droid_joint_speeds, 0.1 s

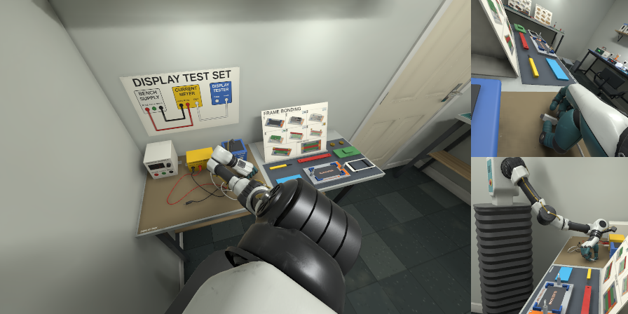R joints 20 27 54 -10 -112 151, 289 -567 1, -12 -28 -95, -95 -24 19, 12, tips 17 28 106, 17 66 108, 6 44 74, -10 40 66, -21 39 60. Torso joints 455. Base. Head -55 46. Camera 37 -72 706, 40 -57 -72, -82 -57 0

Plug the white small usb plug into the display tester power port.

[0.04, 0.01, -0.04, 0.04, -0.03, -0.04, 0.88, 0.000, 0.000, 0.000, 0.000, 0.000, 0.000, 0.000, 0.000, 0.000, 0.000, 0.000, 0.000, 0.000, 0.000, 0.000, 0.000, 0.000, 0.000, 0.00, 0.00, 0.00]
